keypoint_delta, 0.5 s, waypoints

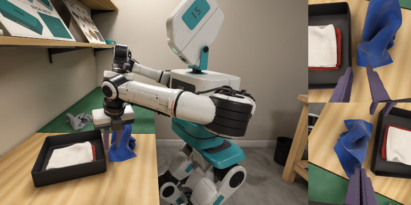R -171 271 747, -10 98 -15, -92 -15 -35, 2. L -150 349 562, -16 93 33, 89 0 45, 31. Base. Camera 443, 1 31 95, 100 -2 0

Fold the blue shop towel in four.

R500500500496499499504501502 L536506552511511476507511458 B500500500
